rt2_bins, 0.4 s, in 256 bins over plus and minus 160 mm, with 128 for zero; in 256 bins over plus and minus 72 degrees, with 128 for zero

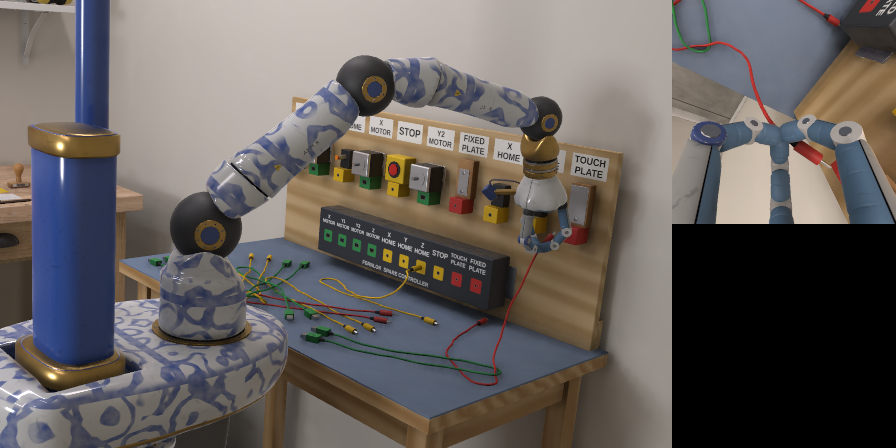R 635 -236 208, 24 2 -97, 97 8 24, 0, tips 0 -11 132, 7 -1 135, -6 -2 134. Base. Camera -678 -1105 582, 66 72 -23, 75 -66 7

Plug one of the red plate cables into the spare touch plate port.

0 142 126 126 128 132 127 242 128 128 128 128 128 128 128 128 128 128 128 128
